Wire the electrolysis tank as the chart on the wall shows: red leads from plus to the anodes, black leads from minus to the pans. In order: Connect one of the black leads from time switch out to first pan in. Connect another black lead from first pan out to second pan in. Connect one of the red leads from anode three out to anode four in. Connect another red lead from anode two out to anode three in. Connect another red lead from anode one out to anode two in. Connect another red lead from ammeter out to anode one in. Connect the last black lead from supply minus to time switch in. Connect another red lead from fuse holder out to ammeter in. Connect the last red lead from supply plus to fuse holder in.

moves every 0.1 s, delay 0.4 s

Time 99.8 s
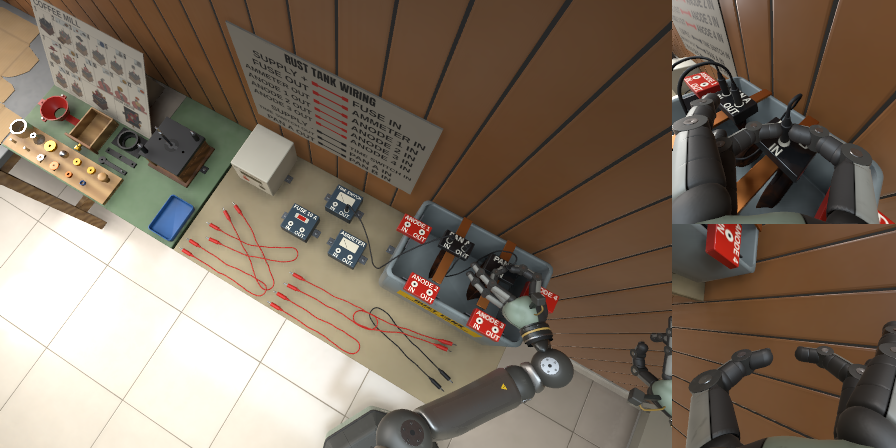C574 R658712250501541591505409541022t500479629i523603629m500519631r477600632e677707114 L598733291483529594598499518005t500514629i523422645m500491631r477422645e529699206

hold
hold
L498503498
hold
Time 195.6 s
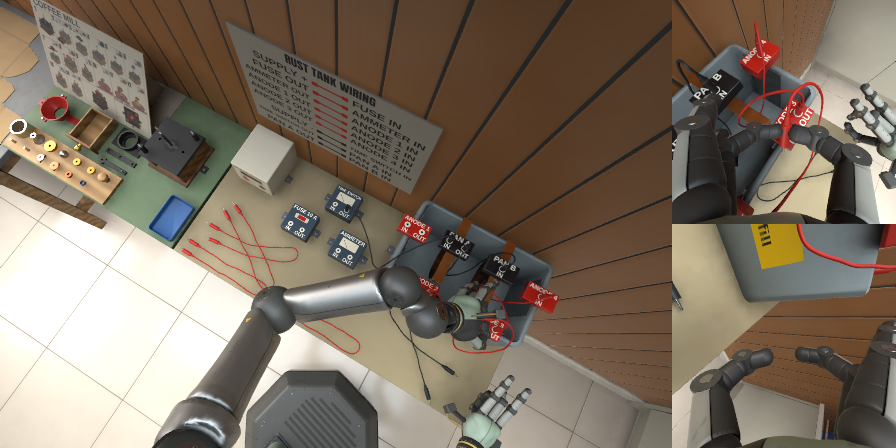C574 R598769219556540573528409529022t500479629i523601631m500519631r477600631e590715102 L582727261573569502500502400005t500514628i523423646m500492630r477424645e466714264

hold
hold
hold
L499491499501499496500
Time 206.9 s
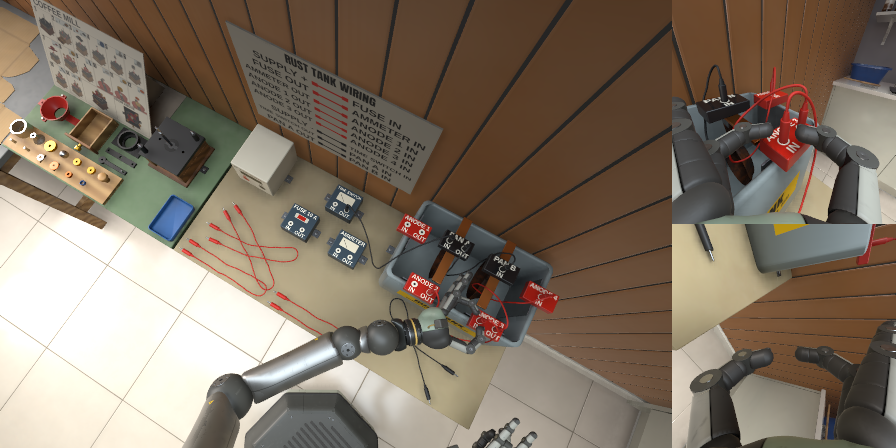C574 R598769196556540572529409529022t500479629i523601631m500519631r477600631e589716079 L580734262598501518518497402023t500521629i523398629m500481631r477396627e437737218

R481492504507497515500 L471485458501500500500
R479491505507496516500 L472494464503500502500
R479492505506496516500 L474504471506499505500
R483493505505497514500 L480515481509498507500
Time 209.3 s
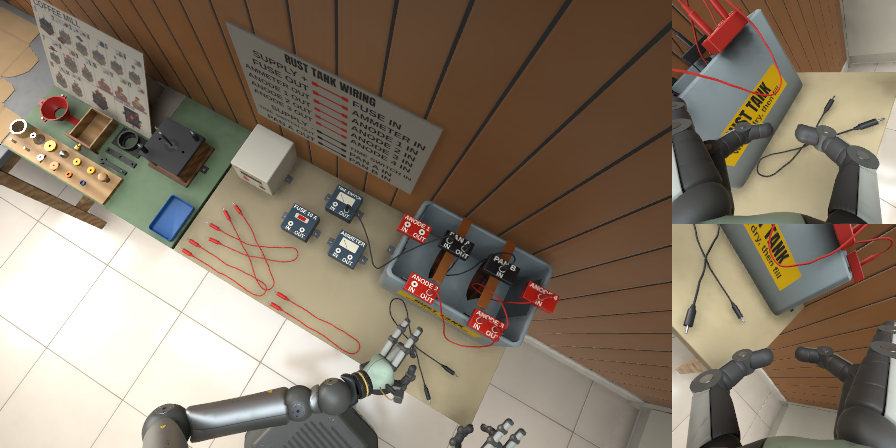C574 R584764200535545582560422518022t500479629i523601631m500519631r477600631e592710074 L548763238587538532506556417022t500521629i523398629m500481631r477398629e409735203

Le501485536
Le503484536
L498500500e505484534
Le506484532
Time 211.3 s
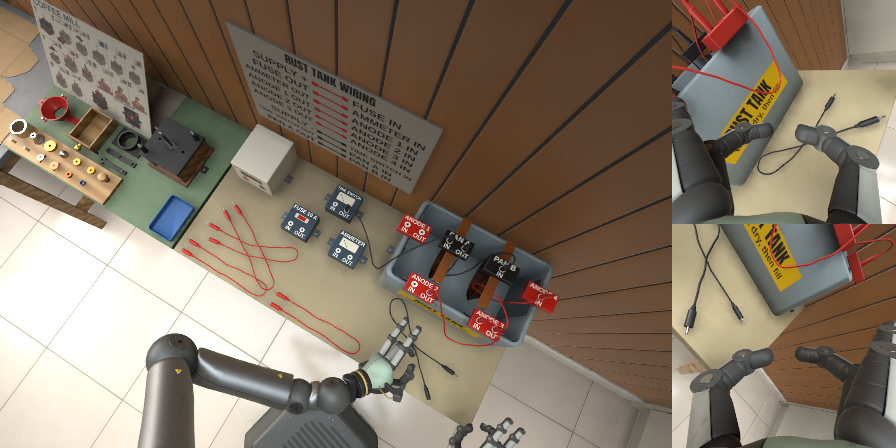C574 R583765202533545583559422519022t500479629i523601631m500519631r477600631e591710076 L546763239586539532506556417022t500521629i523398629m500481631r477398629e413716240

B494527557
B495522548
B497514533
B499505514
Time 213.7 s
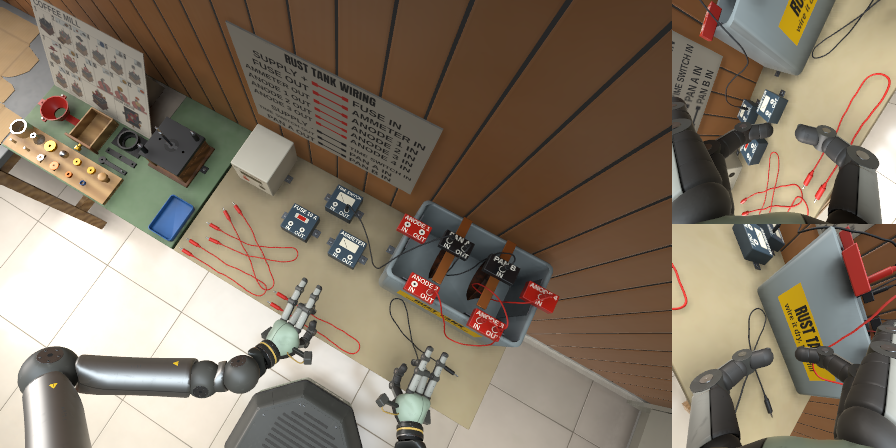C574 R545764236511545588553422533022t500479629i523601631m500519631r477600631e586710116 L483756265561557555495572431022t500521629i523398629m500481631r477398629e361701234

L479507502503507517500
L480509502503507517500
L480511503503507517500e504492509
L481512503502507517500e507496509
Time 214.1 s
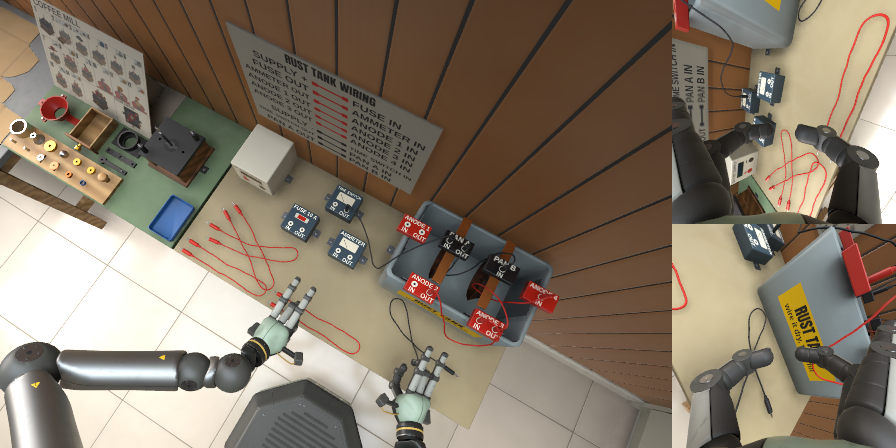C574 R545764236511545588553422533022t500479629i523601631m500519631r477600631e586710116 L473757266549567555471572437022t500521629i523398629m500481631r477398629e358694236

L482514503501508517500e510501507
L485516502501508517500e512506508
L486518502501508517500
L488518502500509517500
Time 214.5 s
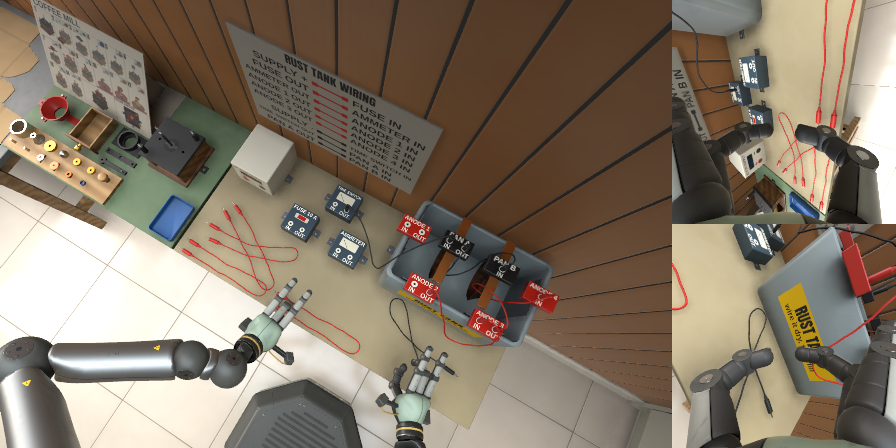C574 R545764236511545588553422533022t500479629i523601631m500519631r477600631e586710116 L465762268537576553447564445022t500521629i523398629m500481631r477398629e359690239

L489519502499509516500
L490520502499509516500
L492521502499509516500
L494521502498509516500
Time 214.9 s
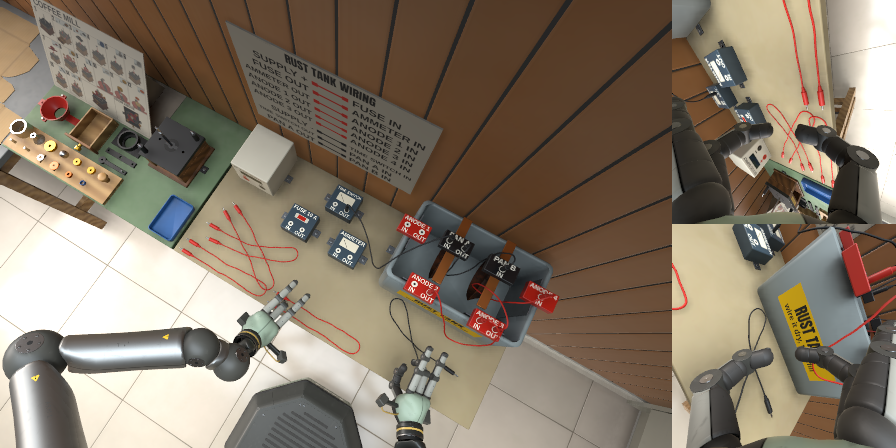C574 R545764236512545588553422533022t500479629i523601631m500519631r477600631e586710116 L459770269524583550427549453022t500521629i523398629m500481631r477398629e364693242

L496522502497509517500
L498521503497509516500
L499518502498508512500
L500512501498505508500
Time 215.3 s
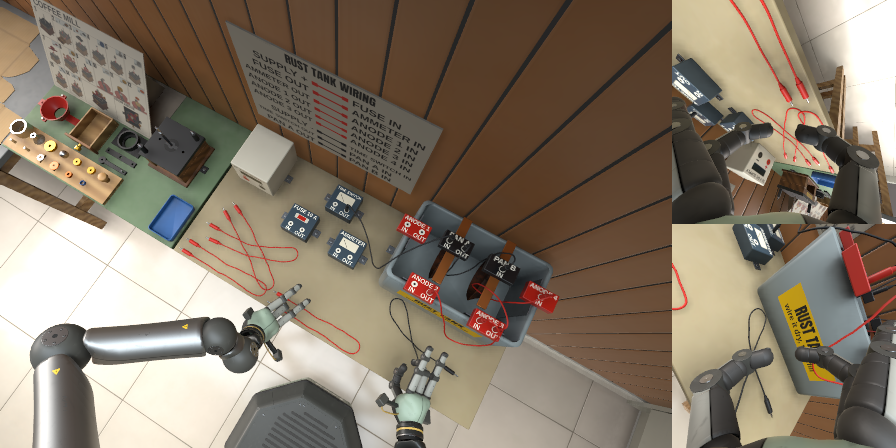C574 R545764236512545588553422533022t500479629i523601631m500519631r477600631e586710116 L455780270510588546411529464022t500521629i523398629m500481631r477398629e373699245

L499506499499502505500
hold
L500499499
hold
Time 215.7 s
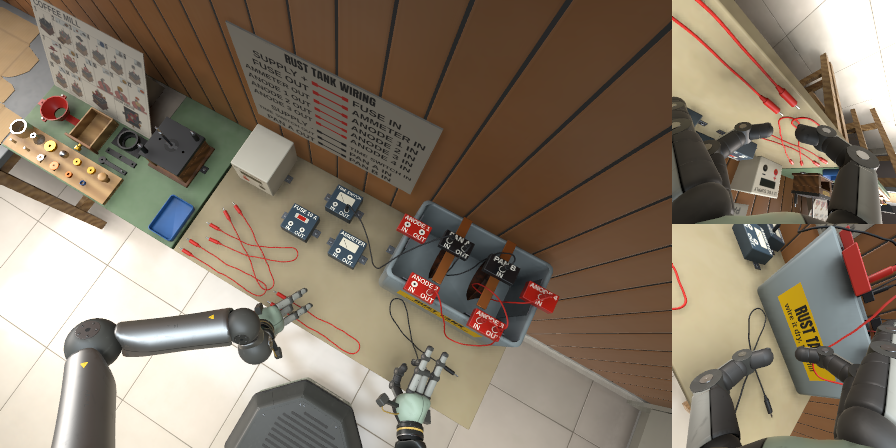C574 R545764236511545588553422533022t500479629i523601631m500519631r477600631e586710116 L454788271499591542404511473022t500521629i523398629m500481631r477398629e382704247

L501502500
L503517504e502501500
L506532507
L504531506
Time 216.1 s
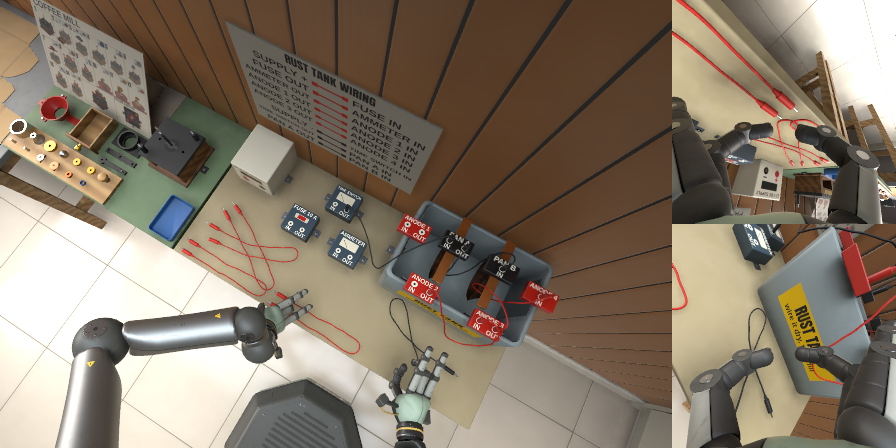C574 R545764236511545588553422533022t500479629i523601631m500519631r477600631e586710116 L454788271497591542404509474022t500521629i523398629m500481631r477398629e384704247

L501523501
L500513499
L499507498
L500507498t500498502m500504500
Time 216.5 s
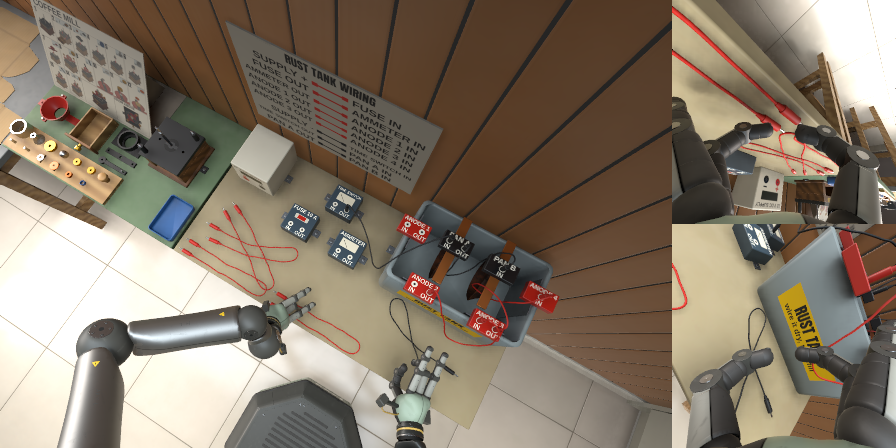C574 R545764236512545588553422533022t500479629i523601631m500519631r477600631e586710116 L456799273497591542404509473022t500521629i523398629m500481631r477398629e386706246

Lt500497503m500505500
Lt500498503
Lt500498503m500505500
Lm500505501
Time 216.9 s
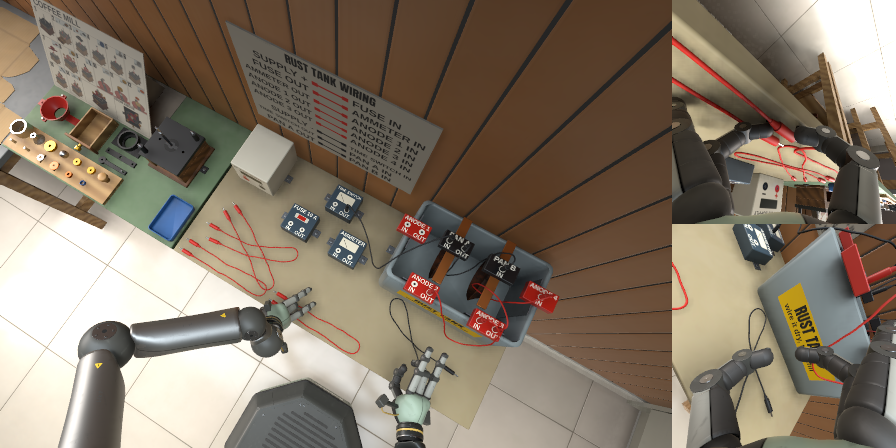C574 R545764236511545589553422533022t500479629i523601631m500519631r477600631e586710116 L456801274497591542404509474021t500520626i523397629m500481630r477398629e386707246

Lt500499503
Lt500498503m500499501
Lt500501502m500503499
Lt500496500i500504503m500510495r500504504
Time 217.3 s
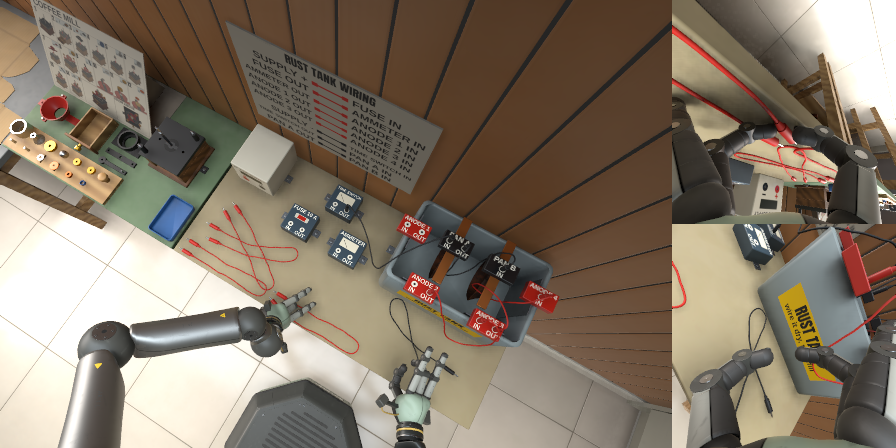C574 R545764236511545589553422533022t500479629i523601631m500519631r477600631e586710116 L456801274497591542404509474014t500518626i523397629m500486630r477398629e385707246

Lt500492497i500506505m500517490r500506505
Lt500491497m500517489r500506505
L501505498t500490497i500506505m500516490r500506505
Li500506505r500506505
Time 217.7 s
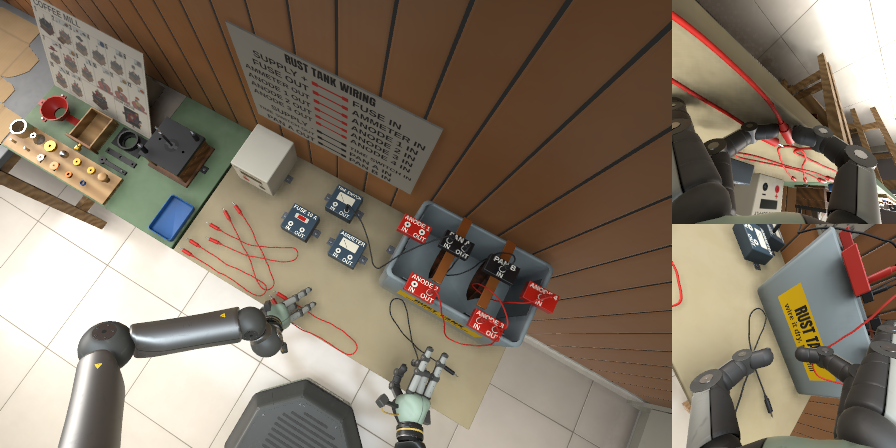C574 R545764236511545588553422533022t500479629i523601631m500519631r477600631e586710116 L456801274497591542404509474010t500517626i523397629m500489629r477398630e386707246

Lt500490497i500506505r500507505
Li500506505
Rt500497500m500502500 L501504498
Rt500496500m500504500 L500499498t500489497i500506505r500505503
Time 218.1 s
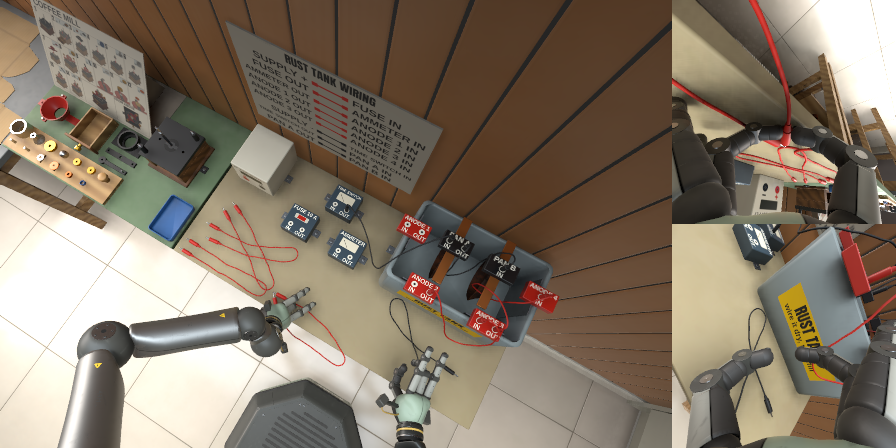C574 R545764236511545589553422533022t500479629i523601631m500519631r477600631e586710116 L456801274498591542404510474007t500516625i523398630m500492628r477405635e385707246

L500492499i500506505r500506503
L500483499t500488495i500506505m500518488
L500473500i500506505m500518488r500505502
L501459503502500498500t500492496i500507505m500515491r500505502e498489507
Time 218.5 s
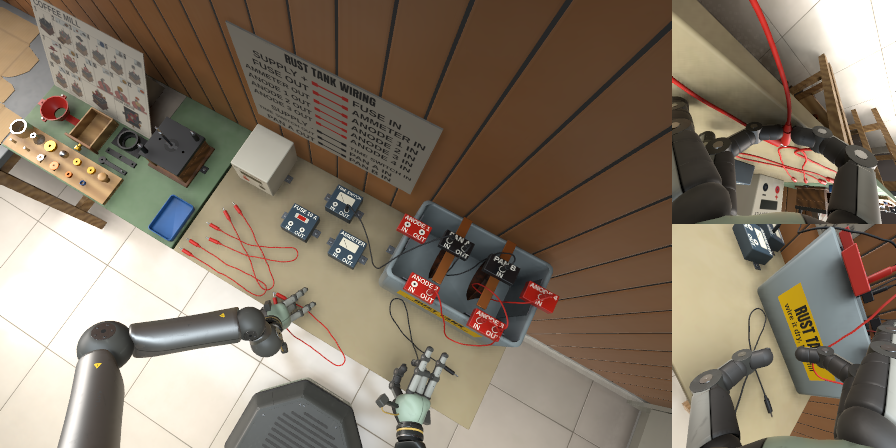C574 R545764236511545588553422533025t500478629i523601631m500521631r477600631e586710116 L456801273498591542404510474006t500516627i523400631m500492629r477411640e385707246

L502450508503499495500t500491495i500507505m500517490r500505503
L502448511504498492500t500489494m500518488r500504502
L502449513506498489500t500488493i500505503m500519486
L503448515507498487500i500503502m500519486
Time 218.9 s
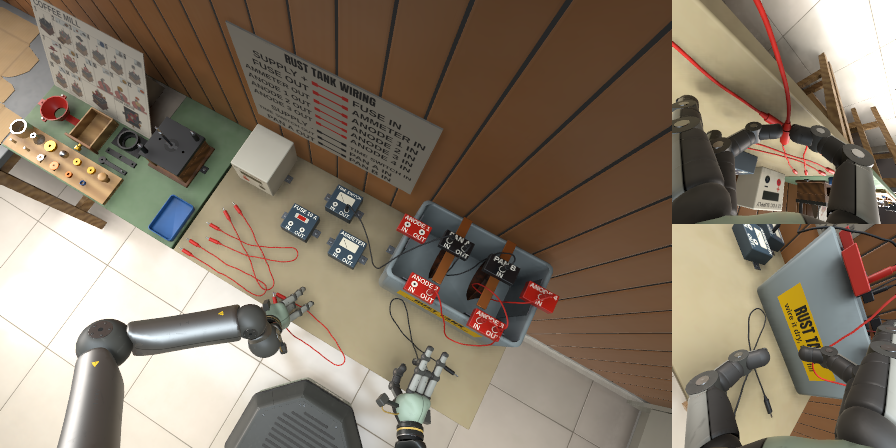C574 R545764236511545588553422533030t500476629i523601631m500523631r477600631e586710116 L457790274499590543404511474006t500515628i523407637m500491630r477418643e384704247

L503449516507498487500
L504451516506499487500t500489493i500502501m500519487
L504451517506499486500t500492496i500501500m500513492r500501500
L504452516505499486500t500493496m500512493
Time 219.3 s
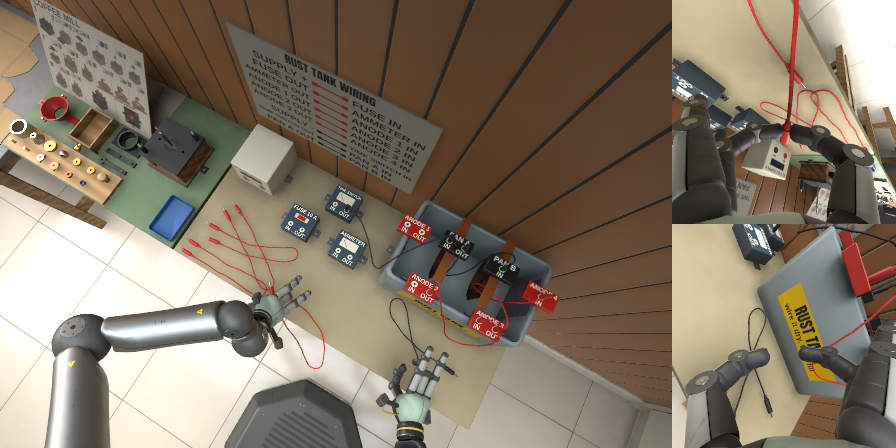C574 R545764236511545588553422533030t500476629i523601631m500523631r477600631e586710116 L458767280512586550408528473006t500515628i523413641m500492630r477422645e375695248

R497499500500500501500 L504450517505499486500t500495497i500502501m500510494
R489499504500500503500 L505451517505499486500i500504502m500509494
R480499510500499506500 L505450517505499486500r500499500e480476493
R471499515500498511500 L504450517505500486500e481475491
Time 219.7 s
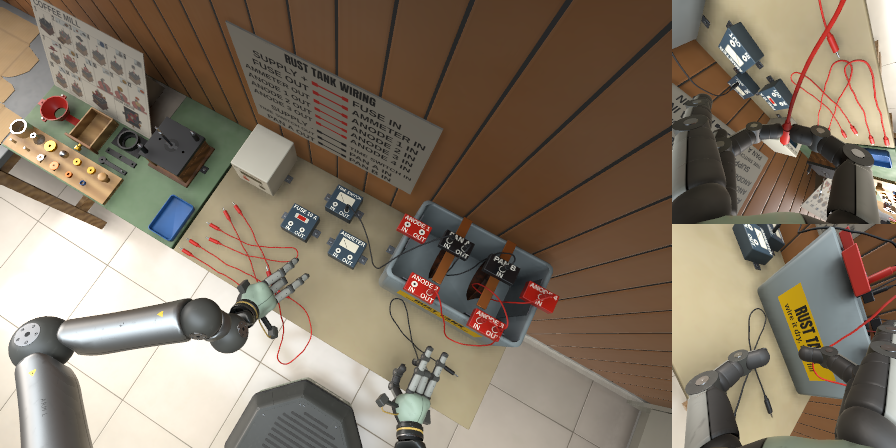C574 R545764236511545588553422533030t500476629i523601631m500523631r477600631e586710116 L460746288527577558416548475006t500515628i523415642m500492631r477423645e364685246

R465498517500497516500 L503451516504500486500i500502501m500509495
R462498518499496519500 L503450516504500485500i500502501
R463498518498496519500 L504450515504500485500
R463498519498497519500e493507522 L504450514504501486500t500494497m500510494
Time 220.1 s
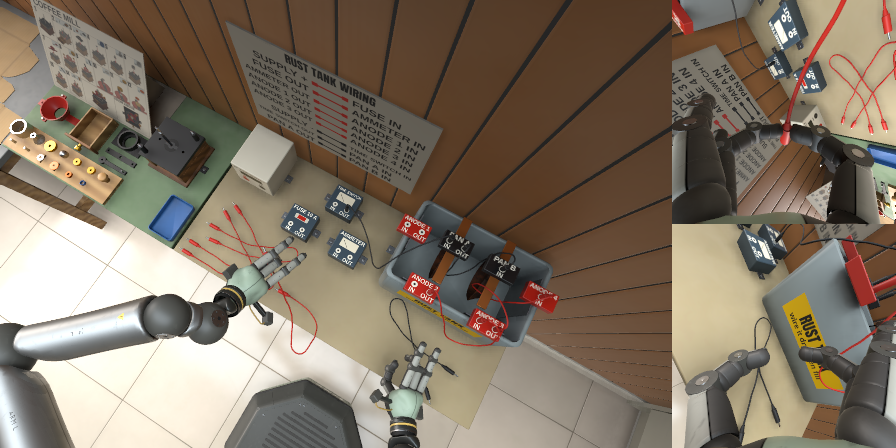C574 R537764240506546589559427534030t500476629i523601631m500523631r477600631e584713120 L462724295541566563428566478006t500515628i523419644m500492631r477423645e356675243

R463499519497497519500 L504450514504501486500i500501500m500509495
R464499519496496518500 L503450513503501485500
R464499519496496518500 L503448512503501485500i500501500
R464499519495497518500e486508525 L503448510503502485500i500501500
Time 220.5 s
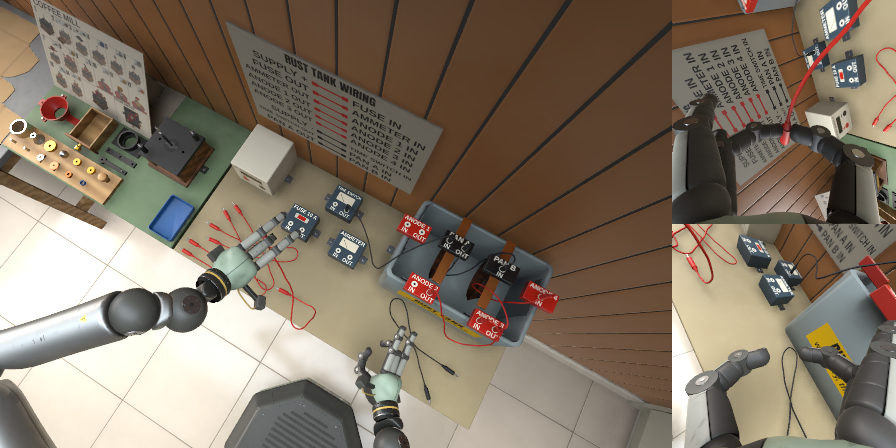C574 R520764249489547588576447538030t500476629i523601631m500523631r477600631e580717128 L464702302554552566444581483006t500515628i523420645m500492631r477422645e350667238

R464500520495497518500e485507527 L503448509503502485500
R465501521494497517500 L503447509503502485500
R468502521494497516500 L503447507503503486500
R477503517495497513500 L502449504503503486500
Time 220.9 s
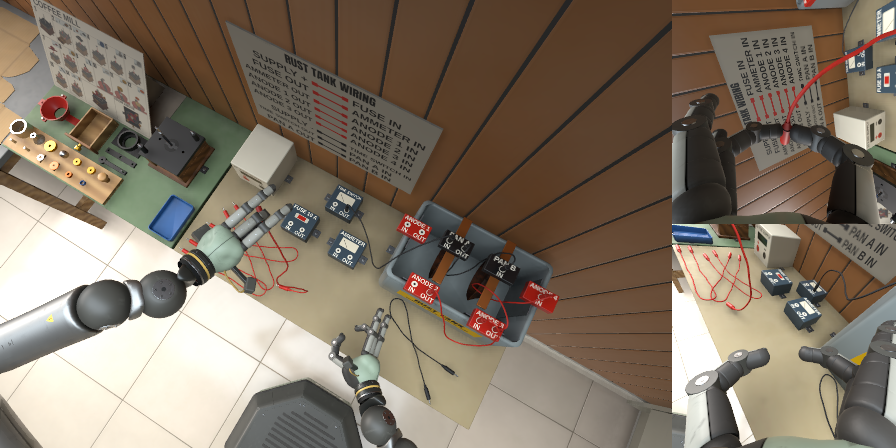C574 R504764257472547584585472544030t500476629i523601631m500523631r477600631e574721138 L465680308565536567462592487006t500515628i523422645m500492631r477422645e346661235

R485503512497498509500 L502451502502503487500
R494501504499499504500 L501462500501502490500
L501472499501502492500
L501485498
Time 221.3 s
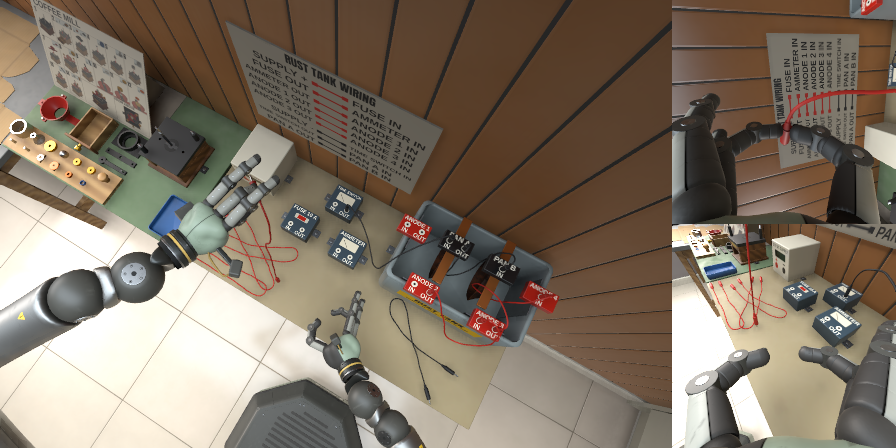C574 R490765267458546578587496549030t500476629i523601631m500523631r477600631e566724148 L466658312573518566482598493006t500515628i523422645m500492631r477422645e345659233

hold
hold
hold
hold
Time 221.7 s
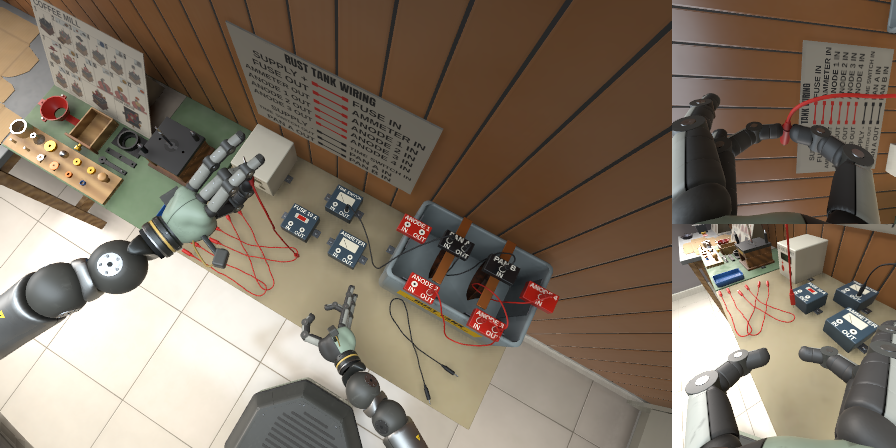C574 R489766268455545577587500550030t500476629i523601631m500523631r477600631e565724150 L466645312576509564493600494006t500515628i523422645m500492631r477422645e345658233

hold
R501499499
hold
hold
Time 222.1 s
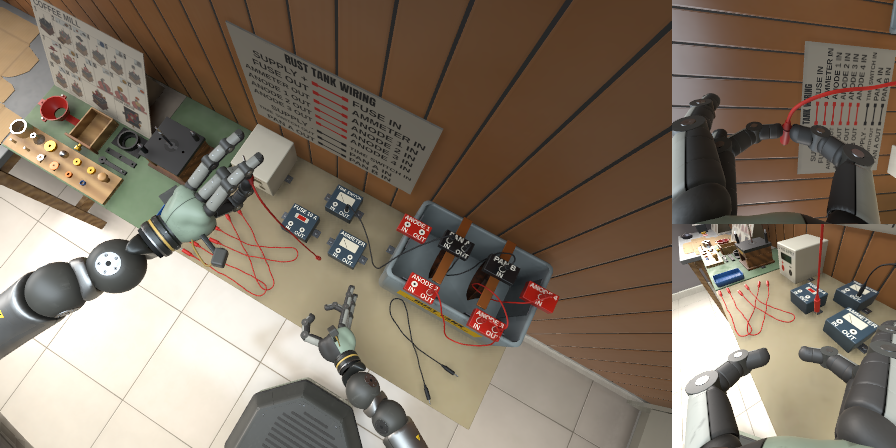C574 R488766268456545577587500550030t500476629i523601631m500523631r477600631e565724150 L466645312576509564493600494006t500515628i523422645m500492631r477422645e345658233

R501499498
hold
hold
hold
